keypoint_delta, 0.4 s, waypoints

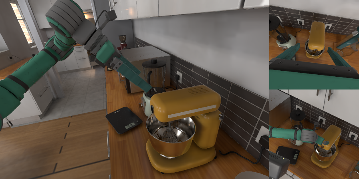R 2 188 433, 65 75 14, 21 0 -98, 128. Camera 581, -5 47 88, 99 10 0

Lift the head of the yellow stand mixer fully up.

R541579491565406512563406512
